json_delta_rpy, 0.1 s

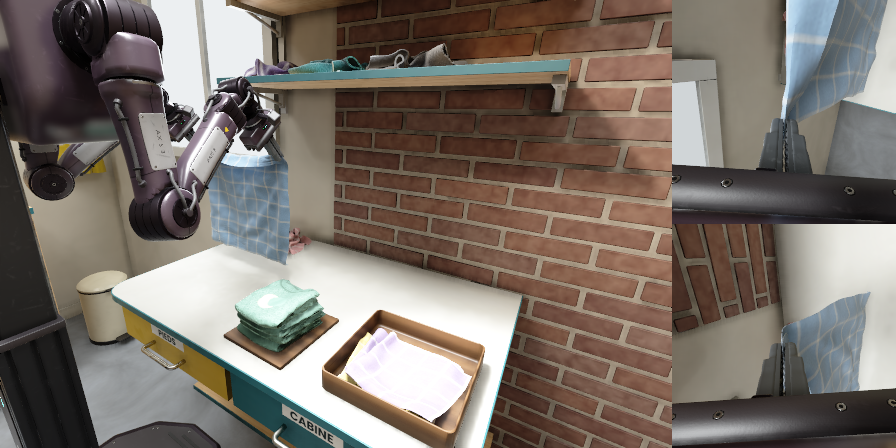R 474 -179 403, 64 0 -76, -76 0 -64, 2. L 474 175 404, 64 0 -76, -76 0 -64, 2. Base. Camera -242 -862 530, 79 53 -32, 56 -83 1

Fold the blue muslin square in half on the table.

{"right": {"position": {"x": -0.1, "y": 0.8, "z": 0.2}, "grip": 0.00}, "left": {"position": {"x": -0.1, "y": 0.8, "z": -0.1}, "grip": 0.00}}
